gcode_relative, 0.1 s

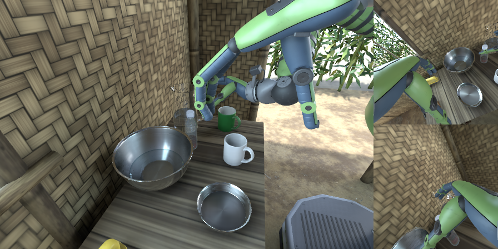R 755 85 243, 87 23 -44, 33 -93 15, 118, tips 15 -28 141, 23 110 144, 6 110 144. L 598 388 384, 0 0 -100, -100 0 0, 118, tips 15 27 141, 23 -110 144, 6 -110 144. Camera 616 634 528, 28 -77 -56, -95 -31 -5

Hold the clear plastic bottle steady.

T1 G91 G1 X-5.1 Y-3.2 Z-5.5 A0.6 B0.8 C-3.4 S118.1
